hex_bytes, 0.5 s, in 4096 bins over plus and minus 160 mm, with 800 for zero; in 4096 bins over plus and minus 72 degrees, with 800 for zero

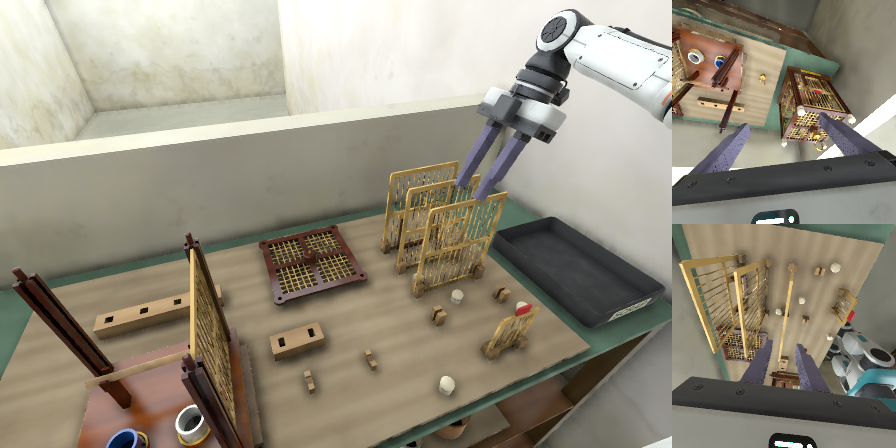R 256 302 516, -36 92 -13, 34 0 -94, 42. L -461 158 -2, -36 87 35, -70 0 -71, 128. Base. Head -25 37. Camera 588, 0 60 80, 100 0 0

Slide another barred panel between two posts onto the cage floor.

82B7FA7F07FA8037ECABA800800800800800800000800800800800800
